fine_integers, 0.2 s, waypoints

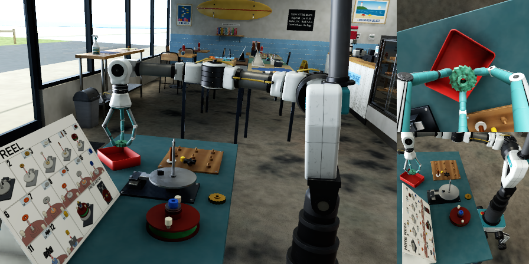R 773 -122 83, 0 0 -100, -58 -82 0, 49, tips 0 -31 198, 27 16 199, -27 16 199. Base. Camera 105 1030 540, 28 -92 -29, -95 -30 5
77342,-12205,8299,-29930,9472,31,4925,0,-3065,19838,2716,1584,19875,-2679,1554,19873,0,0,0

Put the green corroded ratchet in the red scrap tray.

77387,-12173,6768,-29924,9489,17,3427,0,-1113,19368,17,84,19075,-89,54,19070,55,37,2
